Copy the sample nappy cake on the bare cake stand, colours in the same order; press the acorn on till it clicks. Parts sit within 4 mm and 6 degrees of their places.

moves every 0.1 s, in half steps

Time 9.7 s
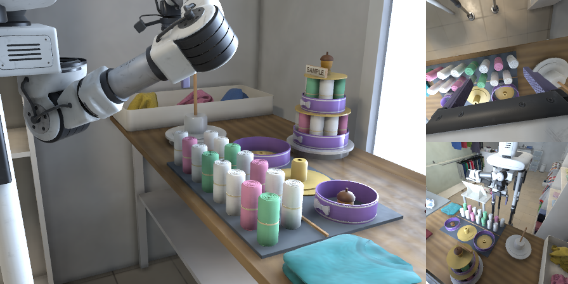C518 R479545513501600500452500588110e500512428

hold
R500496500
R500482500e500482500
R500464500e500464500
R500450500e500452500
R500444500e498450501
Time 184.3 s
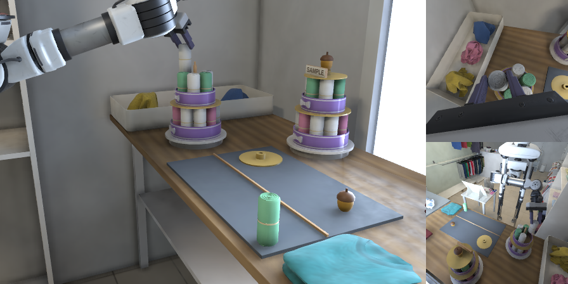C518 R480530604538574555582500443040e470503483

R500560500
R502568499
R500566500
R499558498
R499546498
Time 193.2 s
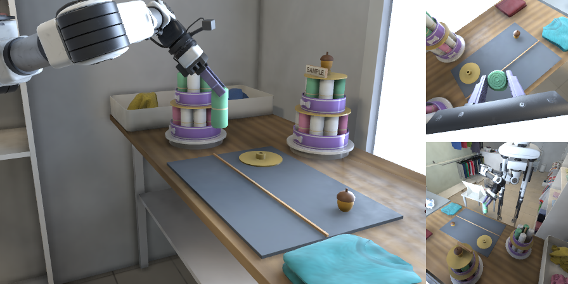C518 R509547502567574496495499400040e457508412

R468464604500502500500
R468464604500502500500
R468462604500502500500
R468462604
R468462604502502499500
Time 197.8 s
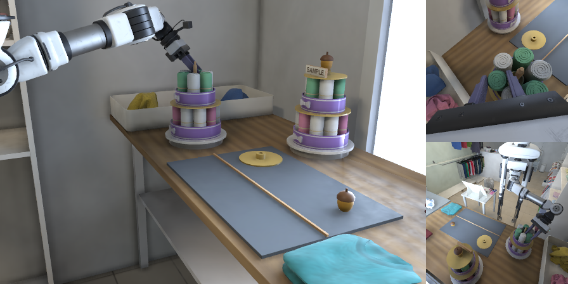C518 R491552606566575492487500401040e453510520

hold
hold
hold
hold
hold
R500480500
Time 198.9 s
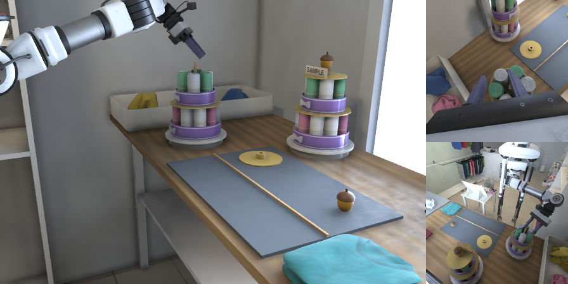C518 R496537600566575495493500400046e454502515

R571524417500480500500
R570540418500480500500
R565546422498480501500
R565548422500480500500
R565550422501478502500
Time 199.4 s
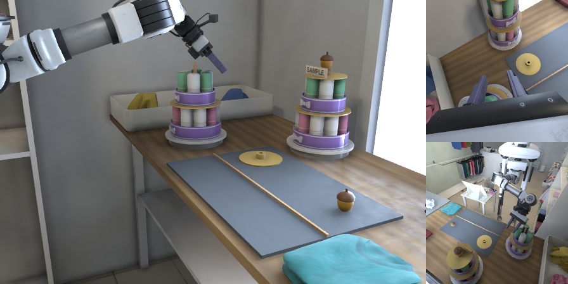C518 R513547580566574507512500401043e469503487

R565550422501478502500
R565548422500480500500
R563550423500480500500
R563550423500480500500
R564552425500480500500
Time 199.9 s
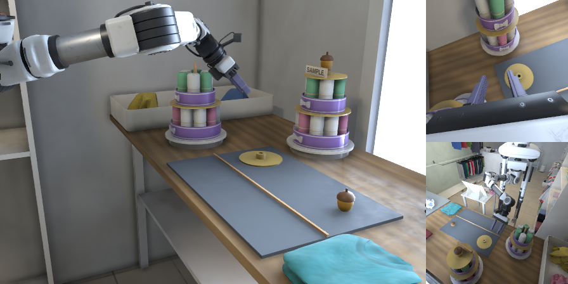C518 R530560560564574519529499404043e474510462

R559560428500480500500
R556570433500482500500
R545584446500486500500
R534594458500490500500
R518604477500494500500
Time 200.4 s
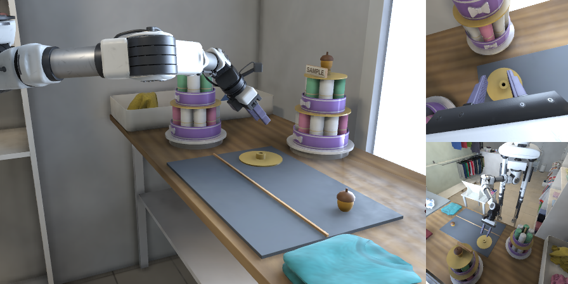C518 R542580546561574527542499409043e474522446

R507602490
R499584498
R497560500
R500530500
R500510500
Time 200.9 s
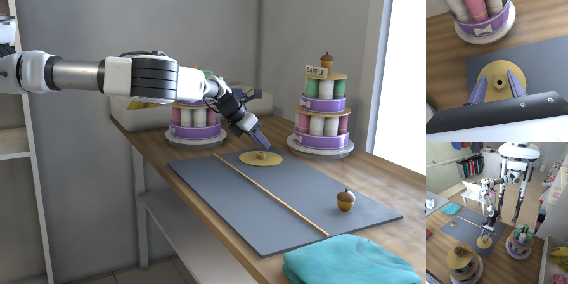C518 R543596545561574527542499409043e475533446

hold
hold
R499516498500498500500
R498532497
R498542497
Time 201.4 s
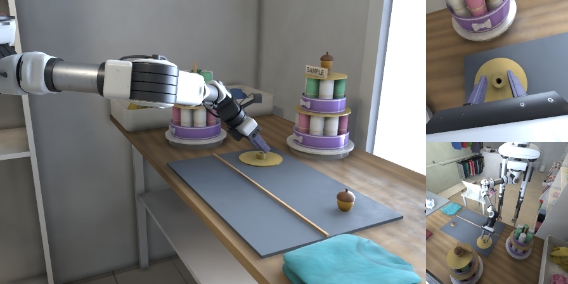C518 R542600545561574528543499410043e475534446

R500538500
R500526500
hold
hold
R500500500502500499475
hold
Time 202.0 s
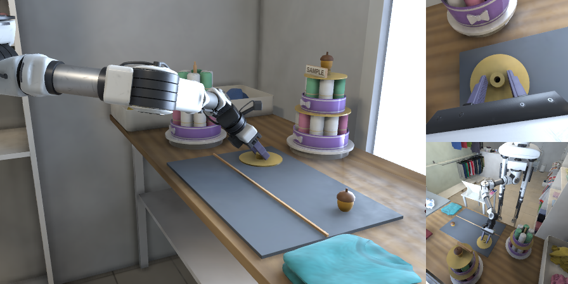C518 R542605545561574528543499410043e475538447

hold
hold
hold
hold
hold
hold
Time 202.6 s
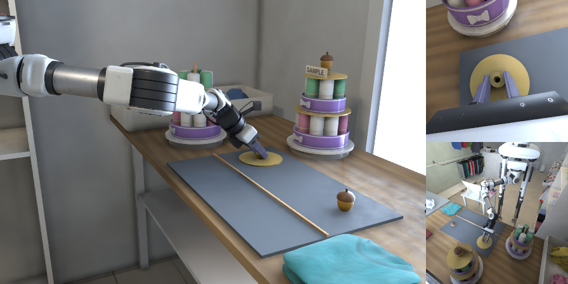C518 R542605545561574528543499410029e475538446

R498482501
R497460502
R492428503
R485410506
R475398513e500432500
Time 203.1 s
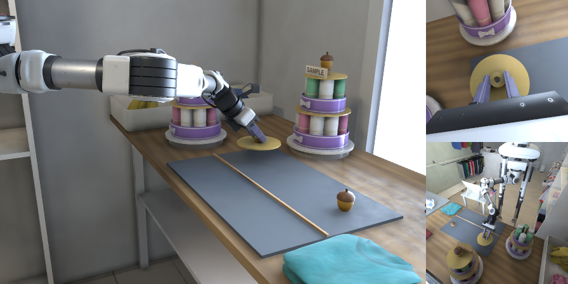C518 R540590546561574528543499410029e475531445

R464398518e499430506
R453402524498500501500e497438507
R445408527e497450510
R437416533e496450515
R432420536
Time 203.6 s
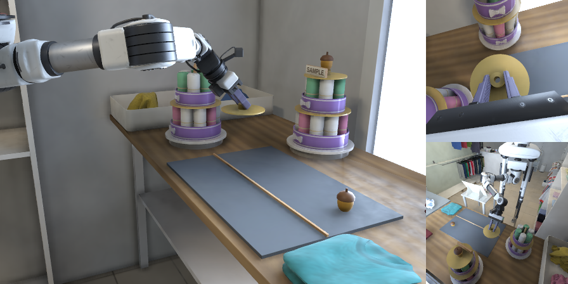C518 R526566553561574528543499410029e474516447

R426426538
R422430539
R419436541
R419436541
R417438542
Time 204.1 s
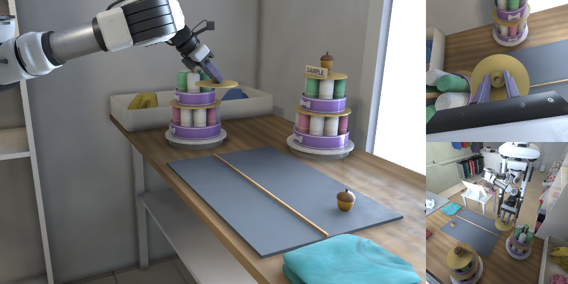C518 R506548563561574528543499410029e473505454

R420436543
R421438541e493474549
R426442538e499494550
R440456530
R459470522
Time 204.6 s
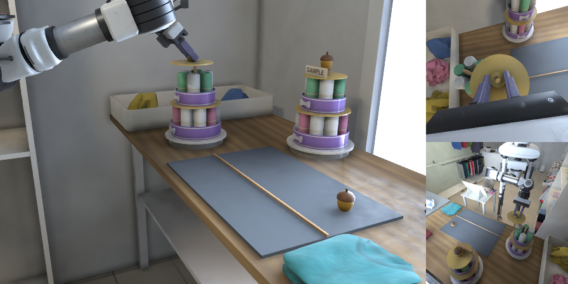C518 R488536571561574528543499410029e471500466

R480484510
hold
R500500500
hold
R501500504
R502502516
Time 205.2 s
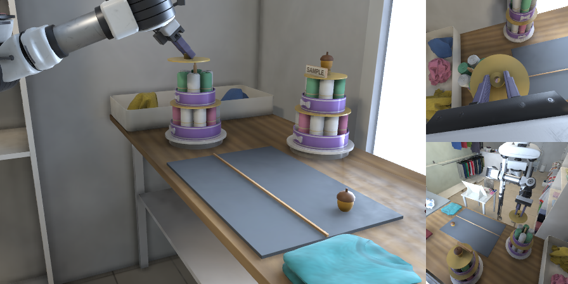C518 R486533573561574528543499410029e471498468

R504504534
R509506550
R510506562
R512504568502500499500
R510504569
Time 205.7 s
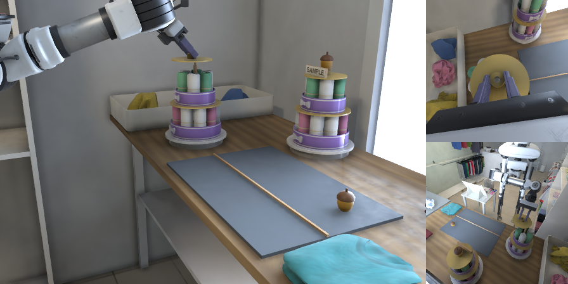C518 R488535586561574528543499410029e469500480

R508506563
R508508553
R507514534
R503520515
R500524503
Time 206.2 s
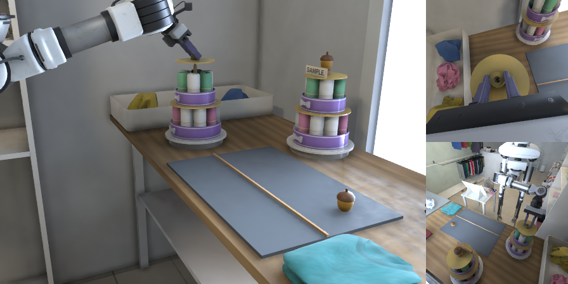C518 R490538597561574528543500409029e468502491

R499522498
R499522498
R502524499
R500524500
R500522500
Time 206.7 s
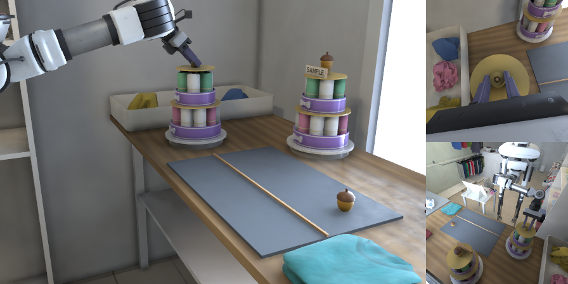C518 R490544597561574528543500410029e468505490

R500514500
hold
hold
hold
R500498500500500500513
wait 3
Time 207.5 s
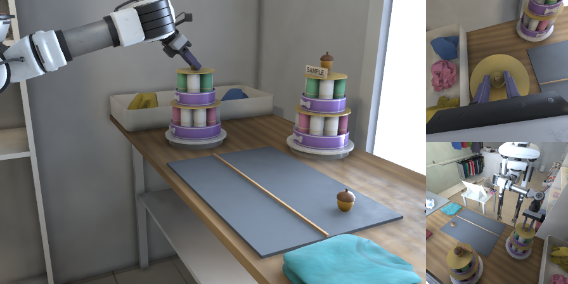C518 R490545597561574528543500410029e469506490

hold
hold
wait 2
R500482500
R503464498
R515448480
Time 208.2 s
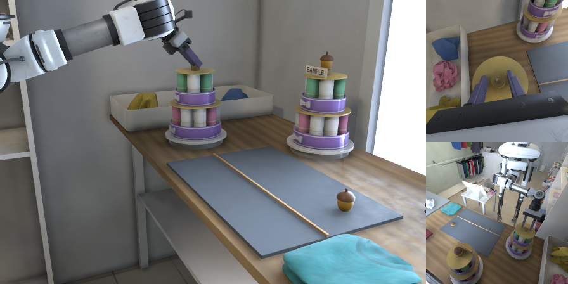C518 R490542597561574529543500410042e468504490

R530450456
R547474432
R556508416500500500512
R561530410
R562536411
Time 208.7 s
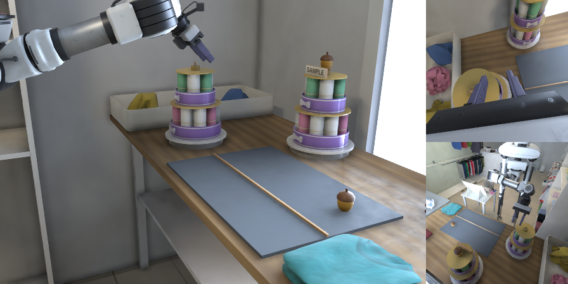C518 R501538580561574529543500410042e472503472

R560538413
R559540411
R559540411
R559540411
R559538414
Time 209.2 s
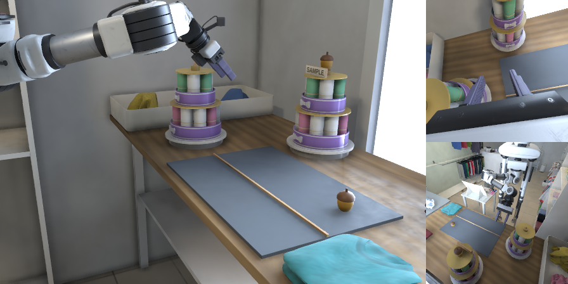C518 R517548557561574528543500410054e473509450

R559538414
R559538414
R559540411
R559540411
R560538413
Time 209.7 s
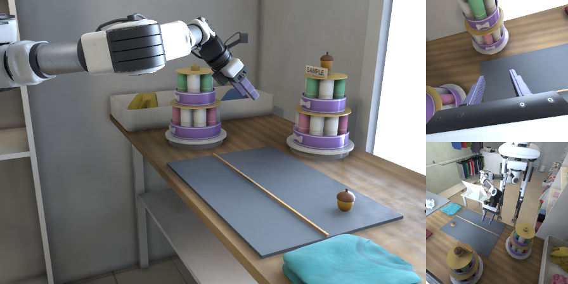C518 R532558535561574528543499410054e470517431

R560538413
R560540413
R560540413
R559538414
R559538414
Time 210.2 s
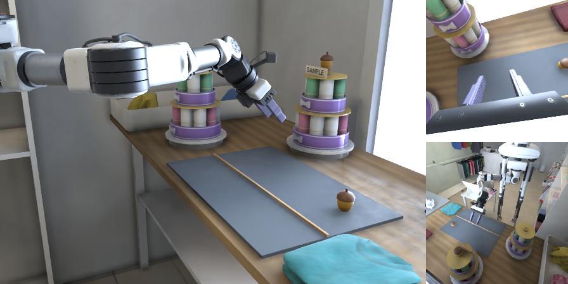C518 R547568512561574528543499410054e464524418

R559540414
R560538413
R559538411
R559538411
R559540411
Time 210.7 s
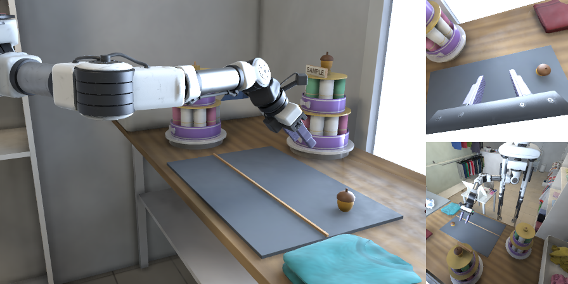C518 R563578490561574528543499410054e460532411

R560540413
R559540414
R558538417
R556534420
R545526436
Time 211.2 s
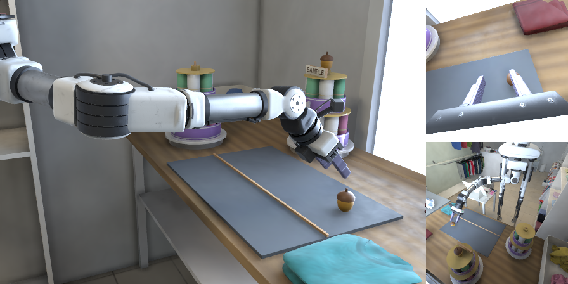C518 R578588468561574528543499410054e460539412

R529520455
R515510477
hold
hold
hold
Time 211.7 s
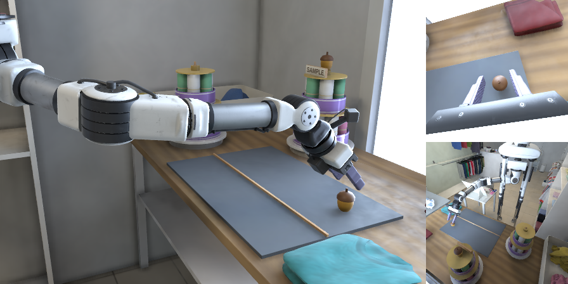C518 R582590462561574528543499410054e461541414

R500514500
R497530500
R497544500
R500546500
R500544500
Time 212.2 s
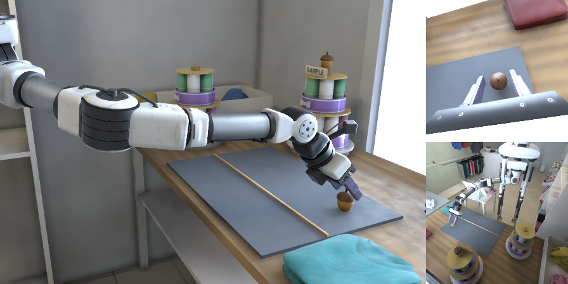C518 R582598461561574528542499409054e461545414

R498538501
R500522500
R500510500
hold
R500500500500500500470
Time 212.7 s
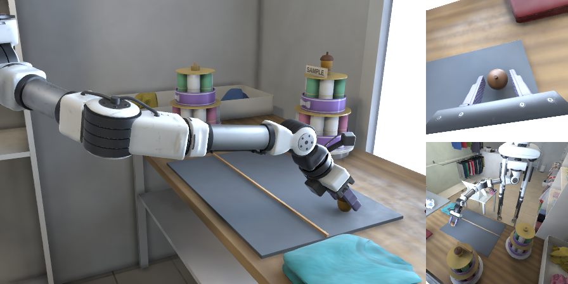C518 R582603462561574528542499409054e461548415

hold
hold
hold
hold
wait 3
R493482507
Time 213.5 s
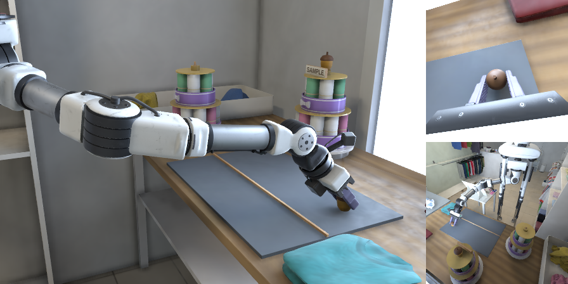C518 R582603462561574528543499409039e461548415

R484466519
R465448540
R448442562
R439440576
R433446582
